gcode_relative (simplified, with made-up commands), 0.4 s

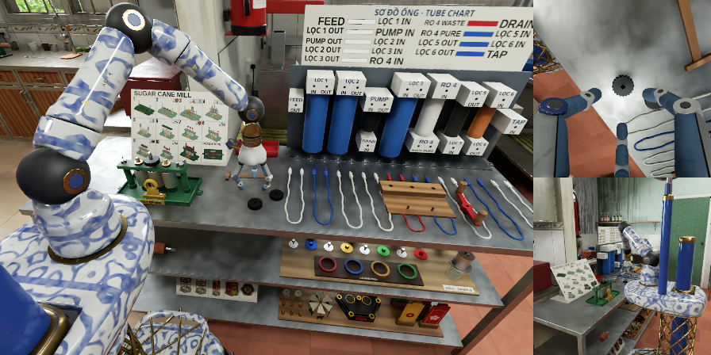R 388 -327 102, -1 0 -100, 55 -83 0, 66, tips 0 -41 146, 35 21 147, -35 20 146. Base. Camera -315 -447 649, 80 9 -59, 11 -99 0

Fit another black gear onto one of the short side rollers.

G91 G1 X-0.8 Y-4.8 Z-47.4 A-0.6 B-0.2 C-4.1 S66.3
